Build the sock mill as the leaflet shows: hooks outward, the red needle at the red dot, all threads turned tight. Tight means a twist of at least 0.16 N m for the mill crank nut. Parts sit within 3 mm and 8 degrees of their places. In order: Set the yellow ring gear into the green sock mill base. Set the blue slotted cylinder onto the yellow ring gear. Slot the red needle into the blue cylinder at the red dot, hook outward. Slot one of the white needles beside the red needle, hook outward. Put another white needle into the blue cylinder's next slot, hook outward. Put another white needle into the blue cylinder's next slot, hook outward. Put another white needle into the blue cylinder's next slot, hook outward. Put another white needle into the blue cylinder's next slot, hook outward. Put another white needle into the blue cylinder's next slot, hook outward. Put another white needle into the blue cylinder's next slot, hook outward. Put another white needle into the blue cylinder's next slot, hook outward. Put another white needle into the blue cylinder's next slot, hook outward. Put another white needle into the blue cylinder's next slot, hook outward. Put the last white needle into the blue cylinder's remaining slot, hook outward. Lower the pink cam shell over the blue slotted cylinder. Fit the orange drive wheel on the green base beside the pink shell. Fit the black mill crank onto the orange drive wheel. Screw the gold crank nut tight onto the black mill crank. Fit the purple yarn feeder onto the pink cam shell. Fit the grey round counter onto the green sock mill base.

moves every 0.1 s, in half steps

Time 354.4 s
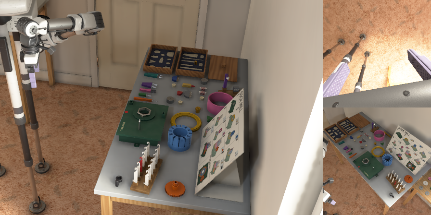C536 R381738619500600500515500401110e431704689

hold
R500496500
R500484500e500484500
R500468500e500468500
R500456500e500458500
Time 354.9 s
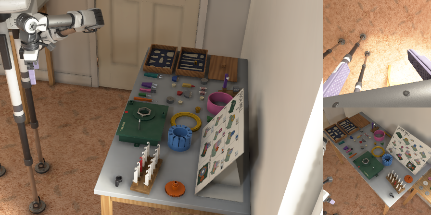C536 R381733619500600500515500401110e431701689

R500448500e497454500
R500452500e497456500
R500460500e500460500
R500462500e501460498
R500458500e500456500
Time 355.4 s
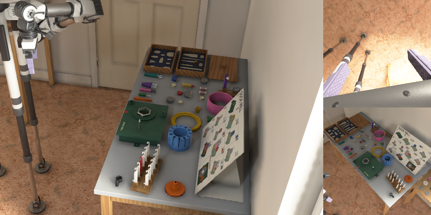C536 R381722619500600500515500401110e431689689

R500458500e500458500
R500460500e500460500
R500462500e500462500
R500470500e503464500
R500482500e504474501
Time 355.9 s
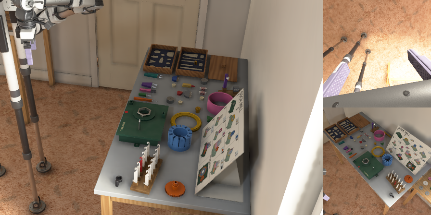C536 R381711619500600500515500401110e431678689

hold
hold
hold
hold
hold
R500500500 B502498497
